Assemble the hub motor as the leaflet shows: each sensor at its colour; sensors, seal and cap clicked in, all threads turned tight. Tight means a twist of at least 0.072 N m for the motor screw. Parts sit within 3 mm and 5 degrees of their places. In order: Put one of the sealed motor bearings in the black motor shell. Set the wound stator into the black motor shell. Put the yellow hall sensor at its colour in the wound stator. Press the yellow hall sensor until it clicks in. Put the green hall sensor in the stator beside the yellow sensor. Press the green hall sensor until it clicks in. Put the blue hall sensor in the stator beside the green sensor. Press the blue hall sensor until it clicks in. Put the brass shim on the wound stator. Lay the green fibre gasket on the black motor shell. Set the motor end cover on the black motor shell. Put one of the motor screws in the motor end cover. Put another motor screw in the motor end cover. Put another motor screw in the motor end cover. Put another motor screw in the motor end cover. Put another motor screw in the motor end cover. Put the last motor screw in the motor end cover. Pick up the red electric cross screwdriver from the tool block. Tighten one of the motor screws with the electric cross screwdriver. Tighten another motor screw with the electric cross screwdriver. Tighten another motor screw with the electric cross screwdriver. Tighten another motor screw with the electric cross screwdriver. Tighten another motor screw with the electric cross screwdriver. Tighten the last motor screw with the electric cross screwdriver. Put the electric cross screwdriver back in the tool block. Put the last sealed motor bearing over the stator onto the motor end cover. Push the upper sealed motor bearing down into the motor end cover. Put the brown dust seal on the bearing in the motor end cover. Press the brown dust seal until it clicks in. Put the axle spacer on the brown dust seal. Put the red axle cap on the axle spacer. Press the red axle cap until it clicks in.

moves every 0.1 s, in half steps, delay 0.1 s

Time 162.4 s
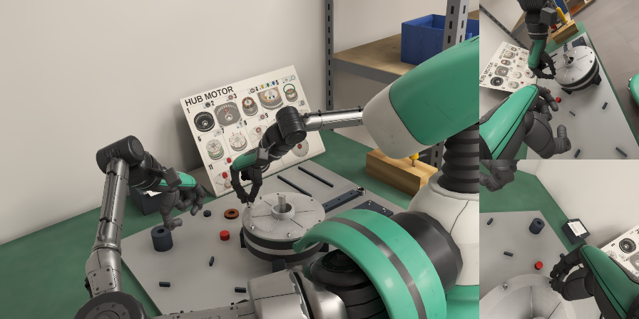C528 R491651491497600502412496547000t515539624i524553626m507555625r490540562l478540556e598611497 L460638452501600500440500420016t517475606i517431608m506456574r490460566l479461560e453614356

R503504503
R502504501500500500500
R503504500
R501504498
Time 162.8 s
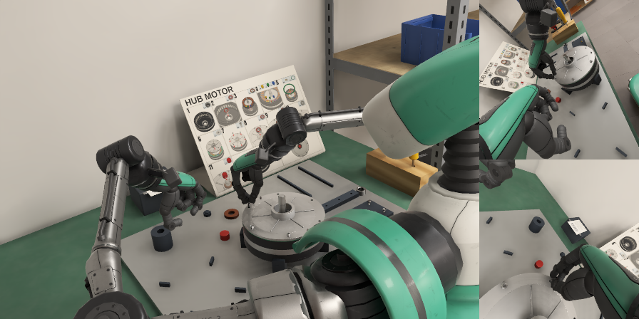C528 R491652492497600501412497548000t515539624i524553626m507555625r490540562l478540556e599611497 L460638452501600500440500420016t517475606i517431608m506456574r490460566l479461560e453614356

R500506500
R500506500
R500504500
hold
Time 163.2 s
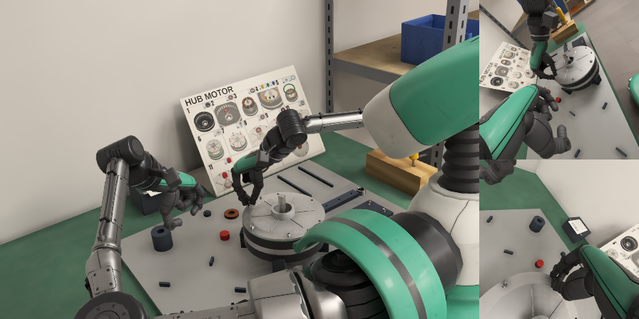C528 R491653492497600501412497548000t515539624i524553626m507555625r490540562l478540556e599612497 L460638452501600500440500420016t517475606i517431608m506456574r490460566l479461560e453614356

hold
hold
R500502500
R500504500
R501506498
